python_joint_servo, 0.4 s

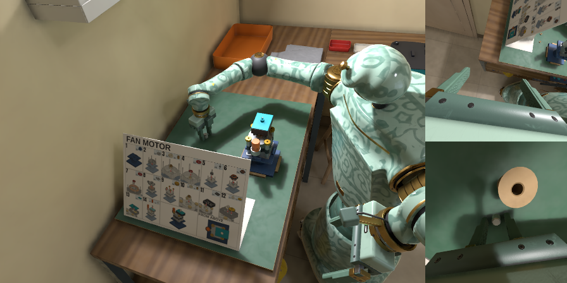R joints 103 48 -90 78 -125 107 46, 606 -336 855, 0 0 -100, -77 -64 0, 36. L joints 138 83 -72 122 -108 125 -26, 401 340 1135, 43 -26 -86, -50 -87 1, 110. Torso joints 201. Base. Camera 617 565 1728, -3 -70 -72, -98 15 -11
right.servo_j([1.803, 0.837, -1.578, 1.359, -2.180, 1.871, 0.799])
right.gripper.move(0.036)
left.servo_j([2.410, 1.449, -1.258, 2.121, -1.890, 2.175, -0.448])
left.gripper.move(0.110)
torso.move(0.201)
base.move(0.000, 0.000, 0.000)

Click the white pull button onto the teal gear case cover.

right.servo_j([1.804, 0.835, -1.579, 1.356, -2.180, 1.872, 0.796])
right.gripper.move(0.000)
